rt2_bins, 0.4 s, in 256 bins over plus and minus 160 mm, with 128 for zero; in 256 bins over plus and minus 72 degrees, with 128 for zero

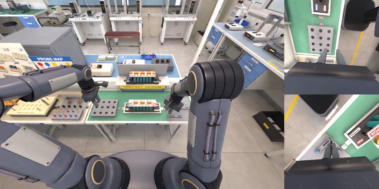R 426 -199 63, 0 0 -100, 65 76 0, 4. L 418 273 187, 0 0 -100, -100 0 0, 30. Base. Head 0 50. Camera 50 1 697, 64 0 -77, 0 -100 0

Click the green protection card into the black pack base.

0 134 136 128 128 128 180 255 128 128 128 128 128 128 186 128 128 128 128 128
